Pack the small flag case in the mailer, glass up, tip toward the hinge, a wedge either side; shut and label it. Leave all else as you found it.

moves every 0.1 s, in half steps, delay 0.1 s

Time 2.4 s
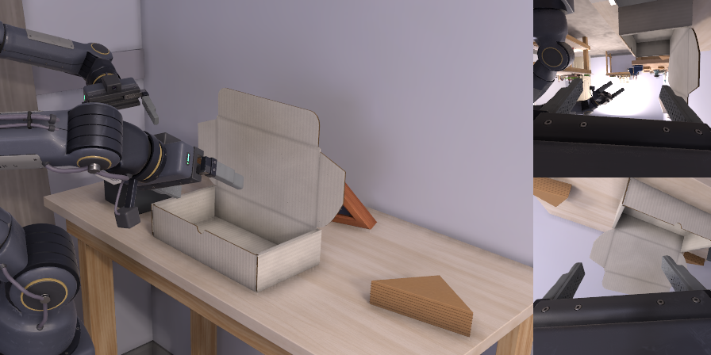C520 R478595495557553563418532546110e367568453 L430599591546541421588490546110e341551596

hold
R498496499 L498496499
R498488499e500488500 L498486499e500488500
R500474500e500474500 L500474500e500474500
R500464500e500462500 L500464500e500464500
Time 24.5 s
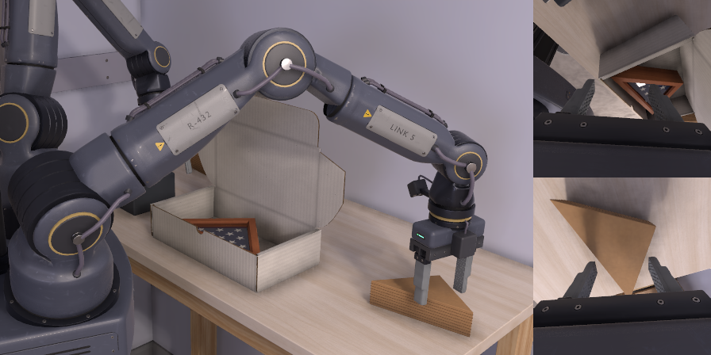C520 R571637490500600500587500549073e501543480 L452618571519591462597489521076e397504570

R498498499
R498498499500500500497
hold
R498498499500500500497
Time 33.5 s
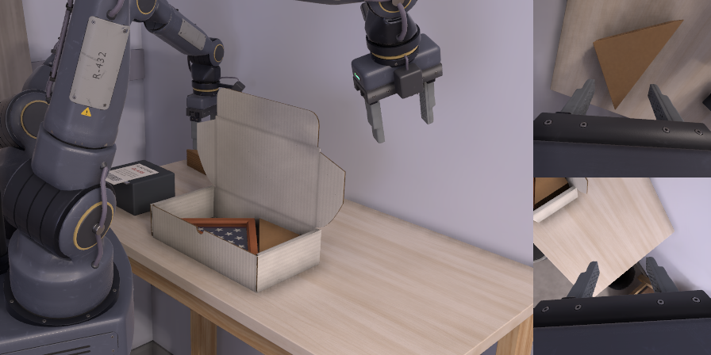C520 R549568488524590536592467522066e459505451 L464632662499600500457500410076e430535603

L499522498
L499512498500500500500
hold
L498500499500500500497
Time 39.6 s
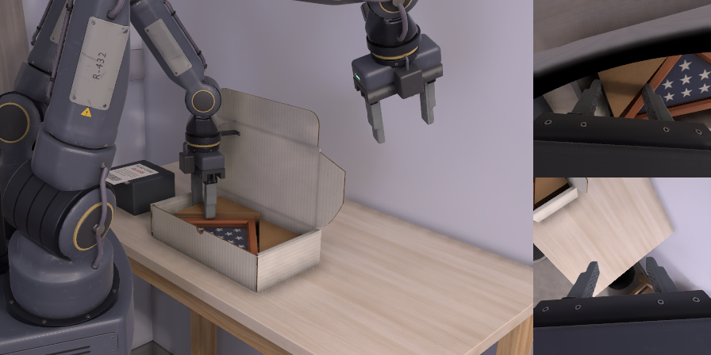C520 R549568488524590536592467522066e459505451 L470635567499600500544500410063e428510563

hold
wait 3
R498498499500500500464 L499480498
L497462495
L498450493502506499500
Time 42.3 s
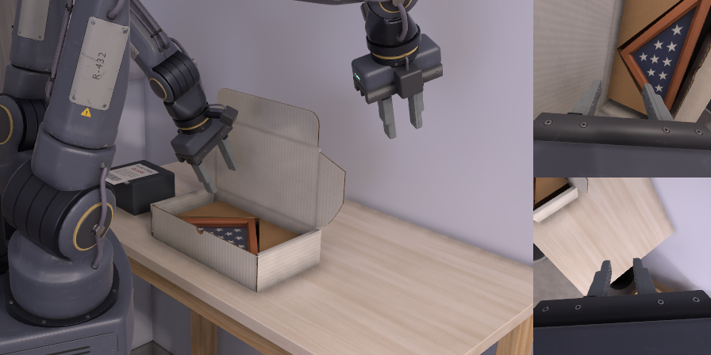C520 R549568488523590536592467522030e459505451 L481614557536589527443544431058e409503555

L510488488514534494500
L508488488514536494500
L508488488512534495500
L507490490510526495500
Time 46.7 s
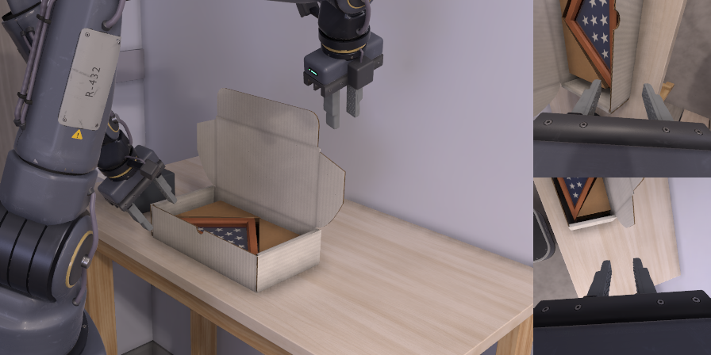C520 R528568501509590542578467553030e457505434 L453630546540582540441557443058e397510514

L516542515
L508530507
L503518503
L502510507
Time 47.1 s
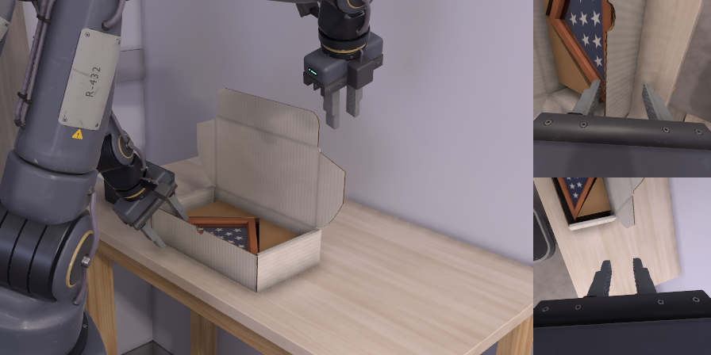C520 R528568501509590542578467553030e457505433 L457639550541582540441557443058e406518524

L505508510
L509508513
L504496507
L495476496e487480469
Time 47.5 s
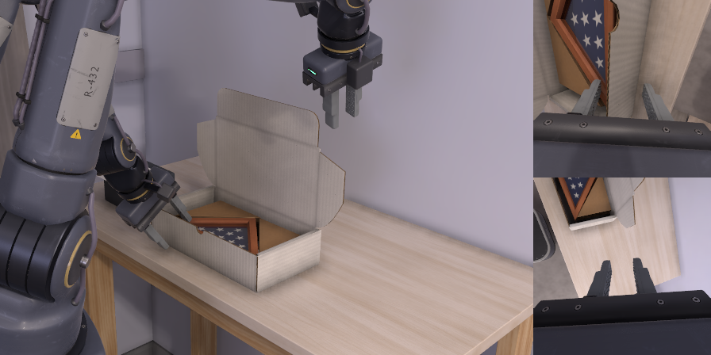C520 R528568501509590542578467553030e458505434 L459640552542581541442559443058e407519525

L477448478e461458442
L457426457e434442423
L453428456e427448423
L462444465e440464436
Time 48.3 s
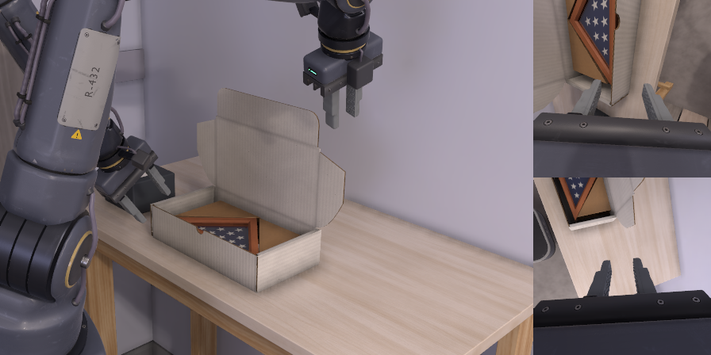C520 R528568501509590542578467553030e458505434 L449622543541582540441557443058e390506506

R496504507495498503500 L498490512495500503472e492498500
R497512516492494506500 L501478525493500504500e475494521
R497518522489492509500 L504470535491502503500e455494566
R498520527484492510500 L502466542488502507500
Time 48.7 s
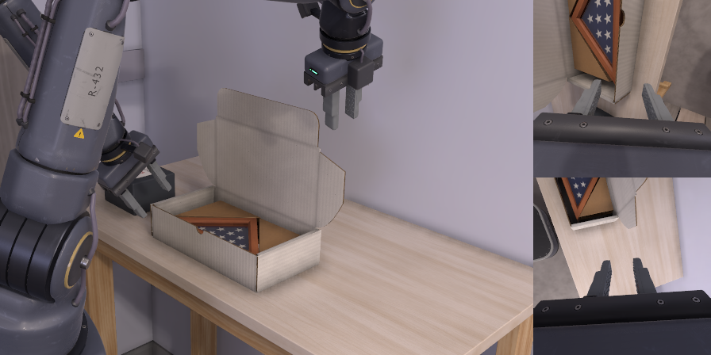C520 R528569502506592540578471556030e459506438 L450620545540584538441555441056e387505507

R497522530484492510500 L498462547485502508500
R496524532482490511500 L497458549485502508500
R498528535479488514500 L501450559482502511500
R498532539478488516500 L504440570477502514500
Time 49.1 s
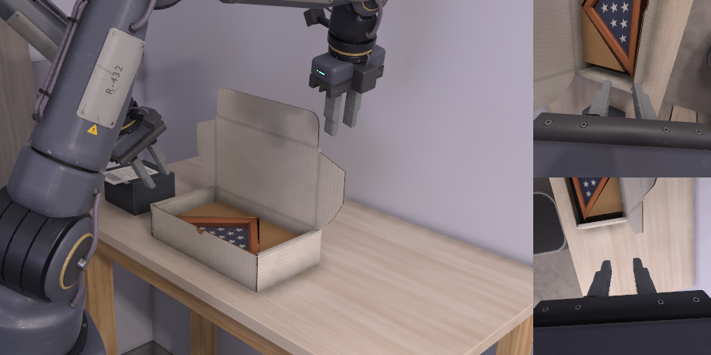C520 R528574509496596528576484564030e464511451 L450612555535589528437545436030e374506526

R499526531484490512500 L502436574473504513500
R497514516492494506500 L502434574474504511500
R497502503497498503500 L502432574476504511500
L502432574475504513500
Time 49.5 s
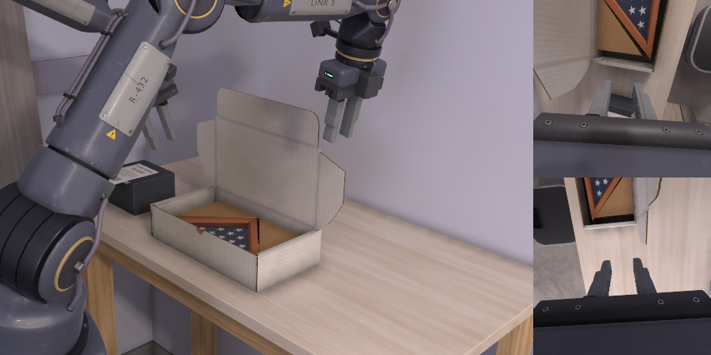C520 R528580515486598515571499570030e471519463 L451599571527596510433526431030e370510536

L504432576475504513500
L502438574477502514500
L501450557482502511500
L501466538488502507500
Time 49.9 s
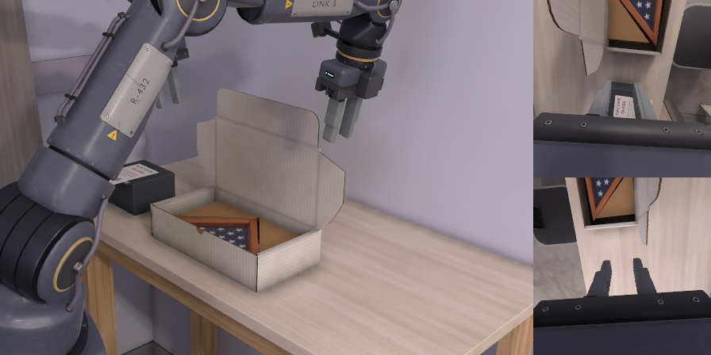C520 R528580516485598515572500570030e471520463 L452584588518598491429506430030e379518546

L499482518
L499494504499500502500
hold
L499500498
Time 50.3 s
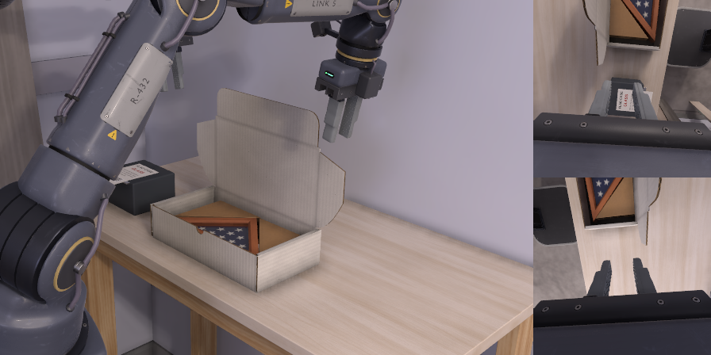C520 R528580516485598515571500570030e471520463 L452580593515598485428500430030e384522551

hold
hold
L499498498
L499498496
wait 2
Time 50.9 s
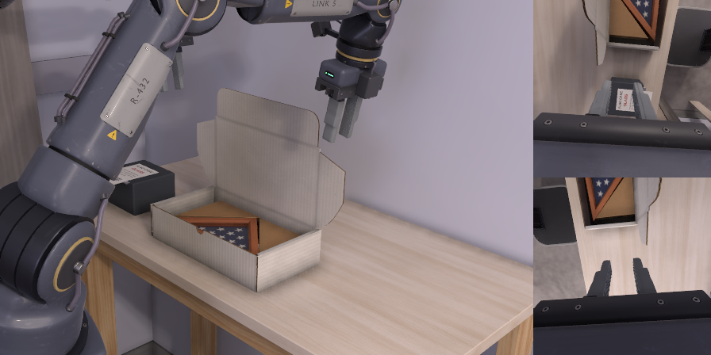C520 R528580516485598515571500570030e471520463 L452580593514598485429500430030e384522550

hold
L500500500
L504508501498498499500e517506499
L514520502e532512499
L525528506496498501500e546520500
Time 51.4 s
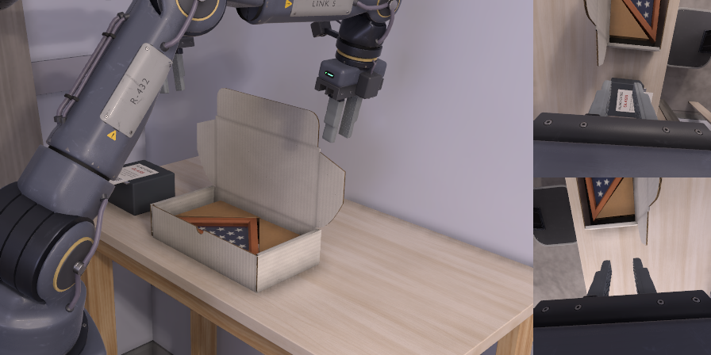C520 R528580516485598515571500570030e471520463 L453581593515598484429499429030e385523550

L533534508e559524497
L537536507e561526492
L538532505502500499500e560528489
L534522504504500499500e552526489
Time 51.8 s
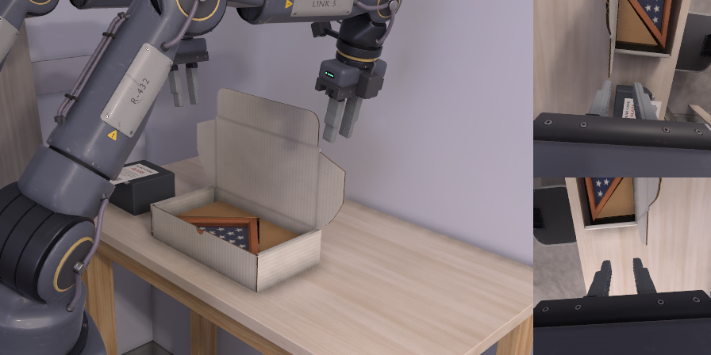C520 R528580516485598515571500570030e471520463 L461589595514597483430498429030e396527549

L529514502504502499500e543520490
L519508500e529514494
Le513508498
hold
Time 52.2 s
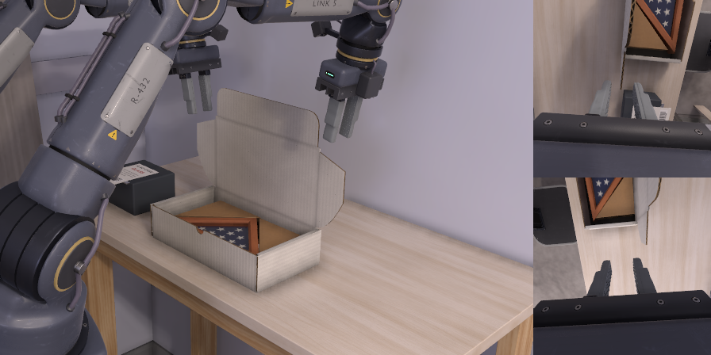C520 R528580515485598515571500570030e471519463 L466592596515598485429500430030e405531547

hold
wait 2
R499504504
R502516520498498499500
R509532540e530534524 L498500499
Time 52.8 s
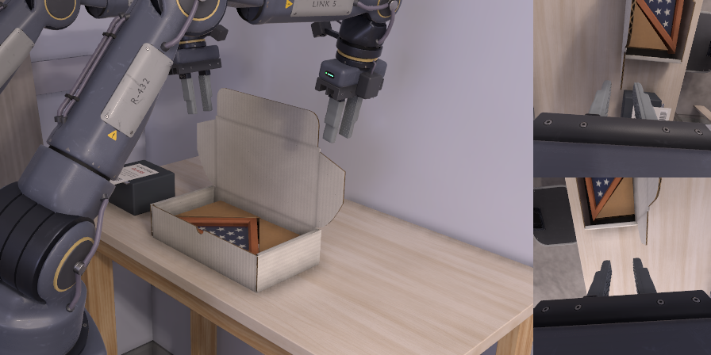C520 R528580516485598515571500570030e471520463 L466592596515598485429500430030e405531546

R513544552498498499500e542546521
R514546550e544548522
R510538543502500501500e536544517
R505522525
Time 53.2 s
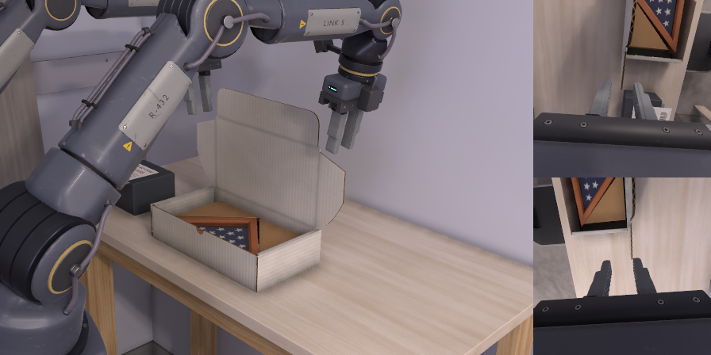C520 R531589526485598513570501571030e479528468 L466592596515598485429500430030e405531547

R502508507
R498500499502500499500
hold
hold
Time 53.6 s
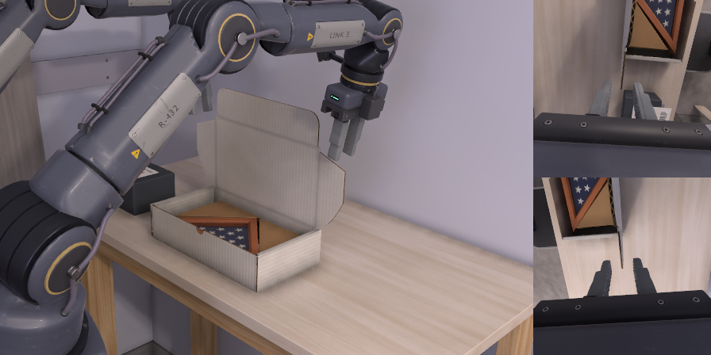C520 R532592530485598514571500571030e481531469 L466592596515598485429500430030e405531547

R496510501 L501510496502500501500
R495524503 L502524494
R493538504 L504538493
R493544504 L505544491
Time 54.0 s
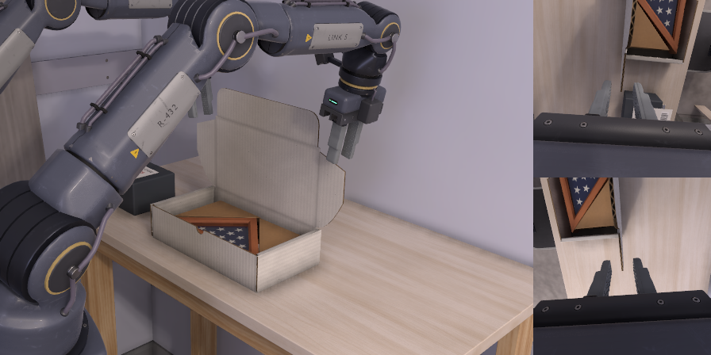C520 R532594530485598515570500571030e481531469 L467595596514598485429500430030e405531546

R493536502 L502538492
R494522500 L502522494
R496510499 L499510496
R498502499 L499502498
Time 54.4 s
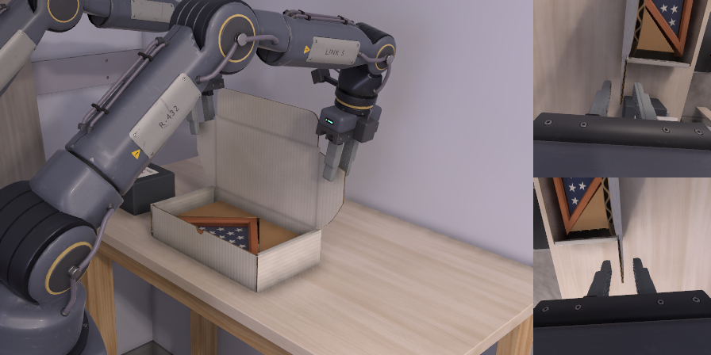C520 R531602531485598515570500571030e481532470 L468603595514598485429500430030e406532546

hold
R496498499500502500470 L499498498500500500470
hold
R499498498
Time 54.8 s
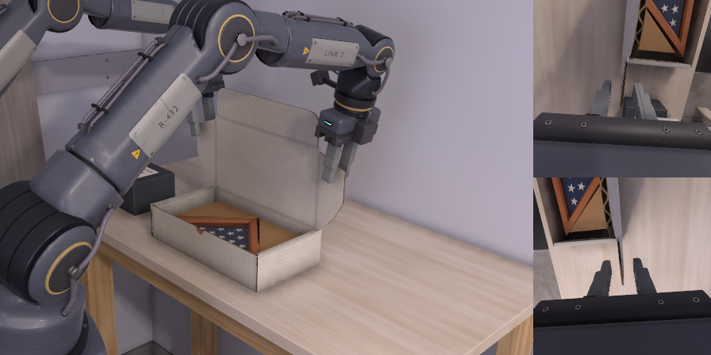C520 R530603531485598515571500570030e481532470 L468603595514598485429500430030e406532546

hold
hold
hold
hold
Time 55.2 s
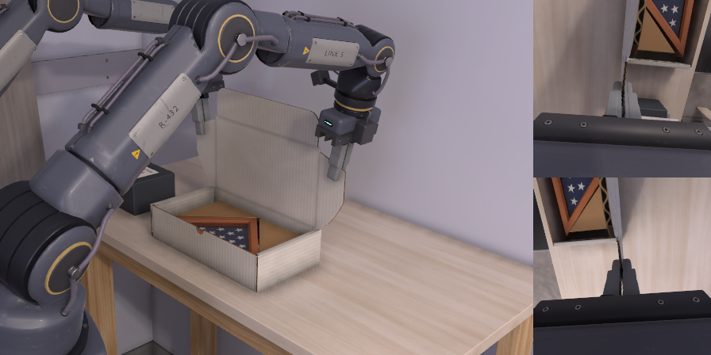C520 R531603531485598515571500570002e481532470 L468603595514598485429500430002e406532546

R495500496500506500500 L495498496501492498500
R494500494502516501500 L494498494501484498500
R490500491502526499500 L490498491501474498500
R488500490502534499500 L489498488501466498500
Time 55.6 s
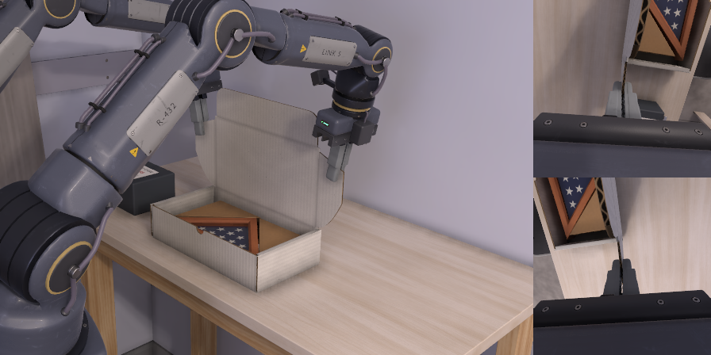C520 R530603530487598516576499565002e480530469 L467603594516598487435501424002e405530545

R486500490502538499500 L490498486501464498500
R486500491502538501500 L490498486501462498500
R486500491502538501500 L491498487501462498500
R483500493502538499500 L492498485501462498500
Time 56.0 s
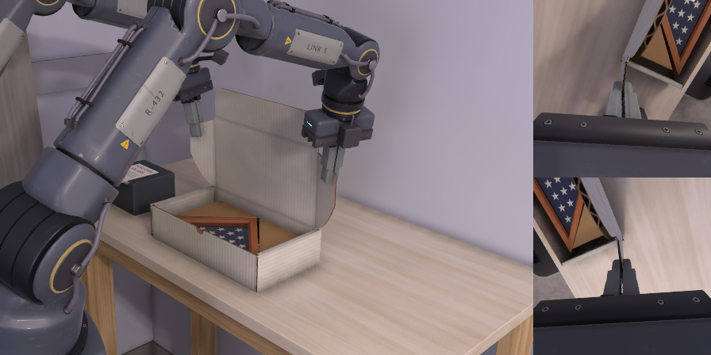C520 R527603529493598521591498542002e475524466 L465603591520598493458503409002e402524540

R483500493502538499500 L492498485501462498500
R483500493502538501500 L494498486501462498500
R483500495502538501500 L494498486501462498500e503486470
R483500495502538499500 L496500484501462498500e506488468
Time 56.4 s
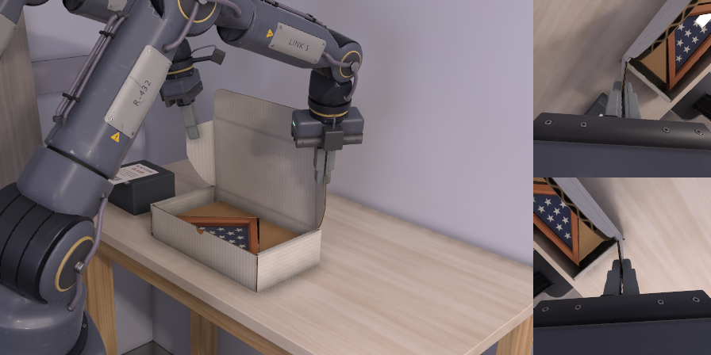C520 R524603527500597524599497514002e470519464 L464603588523597500485504401002e400519535

R484500497502536499500 L496500484501464498500e505488470
R484500499502536501500 L496498484501464498500
R484500499504536501500e469492511 L498498485501464498500
R484500499504536501500 L498500485499462498500
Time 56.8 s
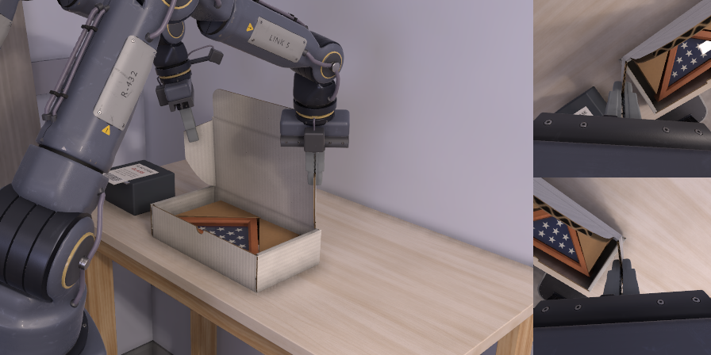C520 R521603527507597525599496486002e464516464 L464604585524597507513504401002e401516528

R483500501504536499500 L499500483499462498500
R483500501504536499500 L500500485499462498500
R484500504504536501500 L500498485499464498500
R484500504504538501500 L502498486499464498500
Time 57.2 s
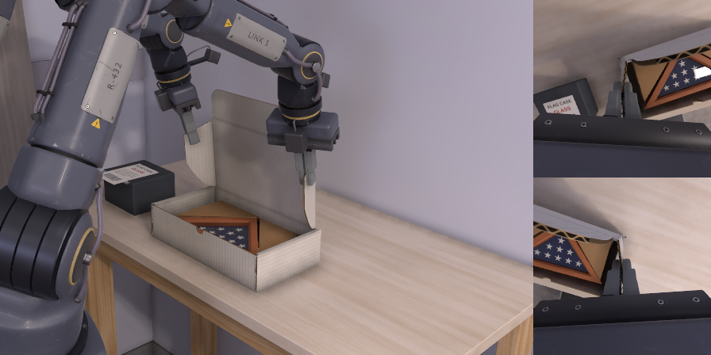C520 R518604527514596524591497459002e456514466 L464604582524596514540503408002e402515522

R486500504504538501500 L505500485499464496500
R486500504504536499500 L503500484499464496500
R486500504506534500500 L503500484502466494500
R485502502509530497500 L500502485502470492500
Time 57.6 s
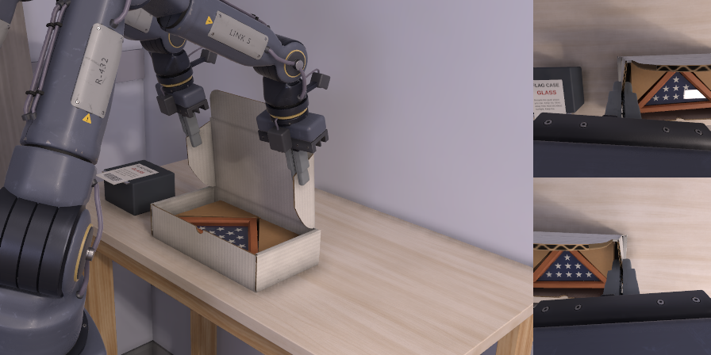C520 R515604528520595522576499435002e449514469 L465604580522595520563501423002e405514515

R483506495513520491500 L495506484509478486500
R480512490517512484500 L487510479516488482500e485486462
R478516483521506479500 L482514478519496479500e476482468
R477518480524500478500 L480518477522498475500e470482480
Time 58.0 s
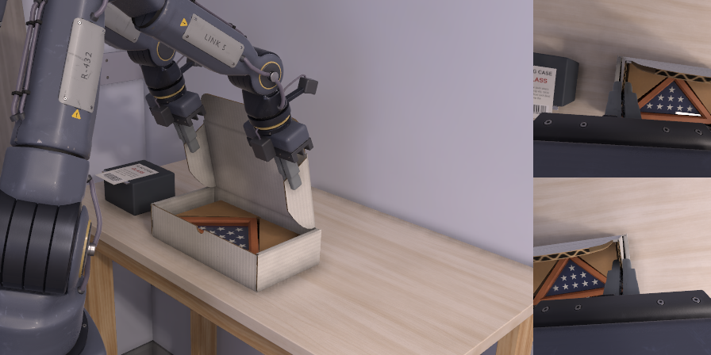C520 R512606527532590530566501425002e442512468 L464606576530590531574499432002e404512508

R479522479524498476500 L479520479522500475500
R479524481522500477500 L481522480522500477500
R481526481522500477500 L482524482522500477500
R482528482522500475500 L482526482524500478500
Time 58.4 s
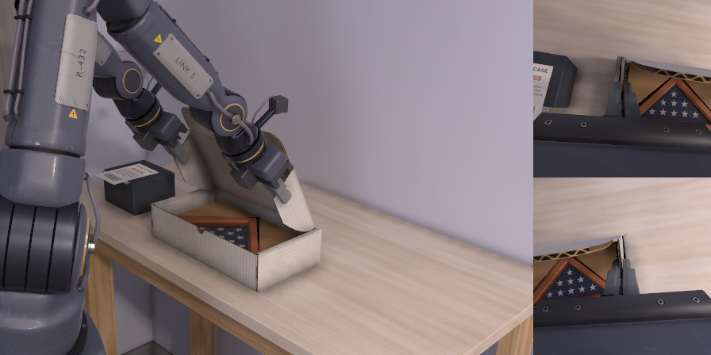C520 R508611523548576545566503425002e441509461 L460611572545576547574498433002e397509506

R484528483522500477500 L484526485524500478500
R486528485522500477500 L485526487522500477500
R487530488522500477500e540534548 L487528488522500477500
R488530490522500477500e534546565 L489528488522500477500
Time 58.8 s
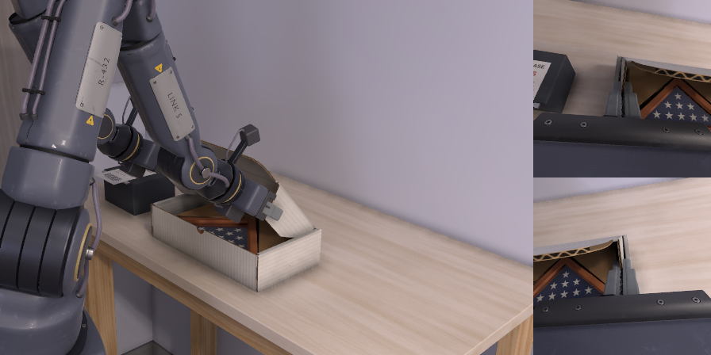C520 R505617520560556557567503426002e449511462 L457617569558557559573497432002e398511515

R492526491518500482500 L492522491518500482500
R494518494512500489500 L496516493512500487500
R495510496506500494500
L499500498
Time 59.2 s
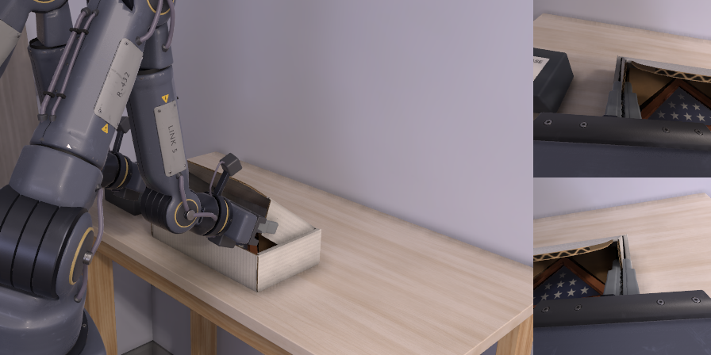C520 R503621519566540563568504427002e455520475 L455622568564541565573496432002e411520519

L499498498500502500500
hold
hold
R498500499499500502516
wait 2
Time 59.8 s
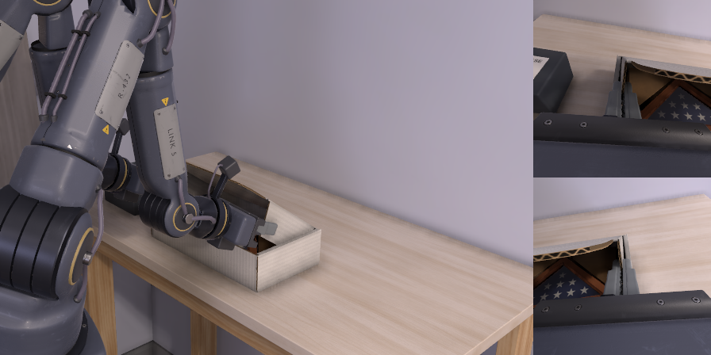C520 R503622519566540564568505427002e455521476 L455622568564541565572496431002e412521519

hold
hold
R500498500
R499496498
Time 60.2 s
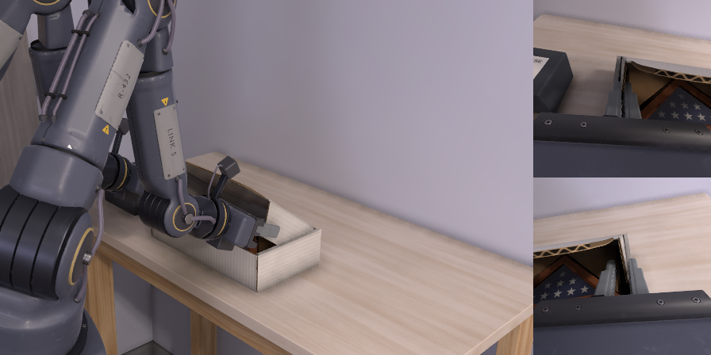C520 R503622519566540563568505427018e455521476 L455622568564541565572496431002e412520519

R490490486
R477482474498500499500
R472476462494498500500
R478474456487494500500
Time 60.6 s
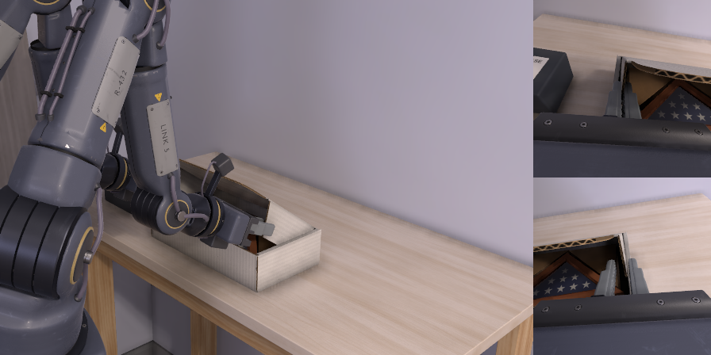C520 R500619515566541563568504427018e454518474 L455622568564541565572496431002e412520519

R499476456477488499500
R518480455470486501500
R525482460468484503500
R524482461466482502500
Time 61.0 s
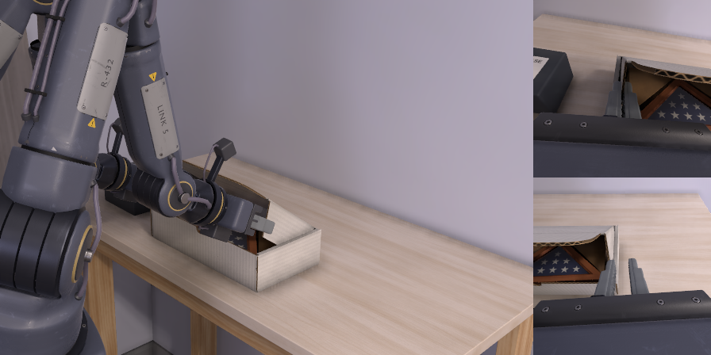C520 R501615505560553560574492434018e453509457 L455622568564541565572496431002e412520519

R521480467466482502500
R516476476467482505500
R511474485469480505500
R506474494471478506500
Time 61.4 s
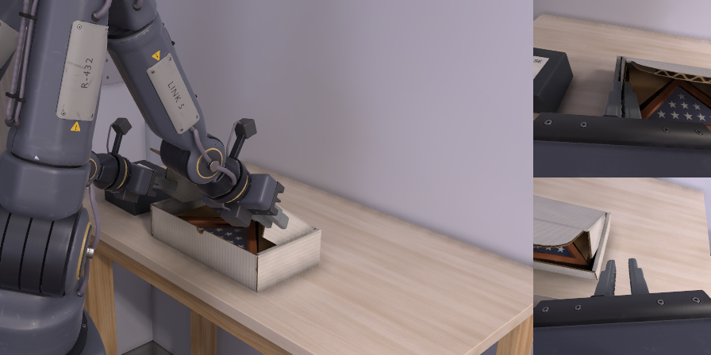C520 R505610499550568553583479449018e451504438 L455622568564541565572496431002e412521519

R501470502472478508500
R495468509474478511500
R491464514474476511500
R490462518474474511500
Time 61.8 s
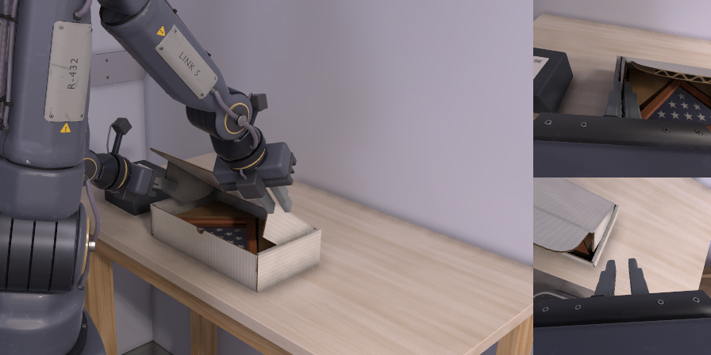C520 R506604500537581545592476469018e447502431 L455622568564541565572496431002e412521519

R487462521473474513500
R488462519475474513500
R488462519475474513500
R488462519475474513540
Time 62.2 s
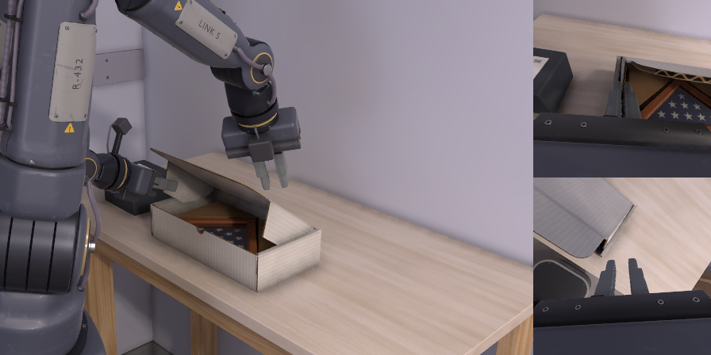C520 R504595505521591534598480492018e448502432 L455622568564541565572496431002e412520519

R485466521475476513540
R485472521477476514540
R482478524480474517540
R482484524484476518540
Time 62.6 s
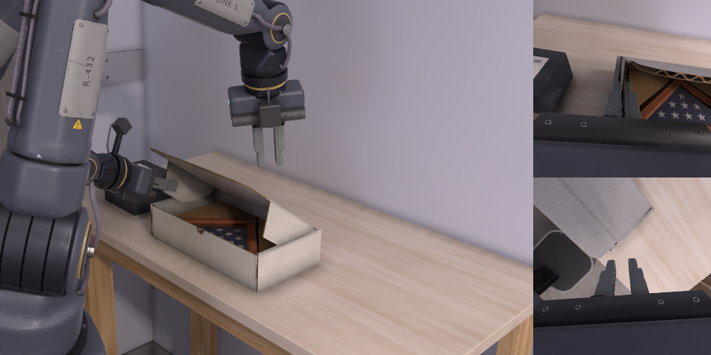C520 R501589510506598520599491514018e449504441 L455622568564541565572496431002e412520519

R480492525487476521540
R477498528489476524540
R475506532490476524540
R473514534494476525540
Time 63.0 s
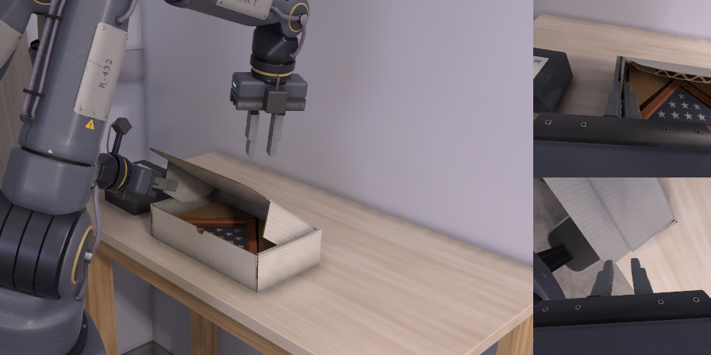C520 R497587516487599509594509532032e454508452 L455622568564541565572496431002e412520519

R471520533496478528540
R469524532497478530540
R468526536497478530537
R468526536499480531500
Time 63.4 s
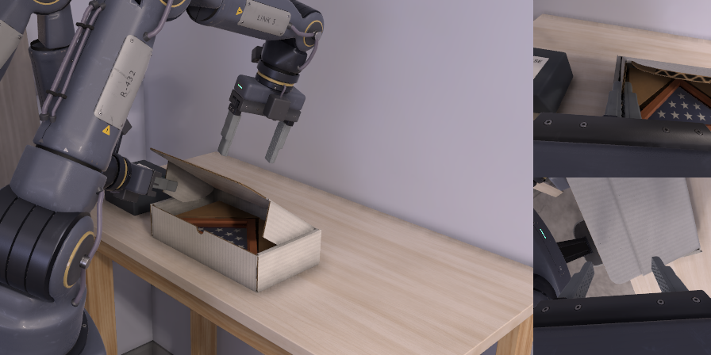C520 R491592524465594501583530547089e461515463 L455622568564541565572496431002e412520519

R468526536498480533500
R471526533497480530500
R475520526499482525500
R482512518499488518500
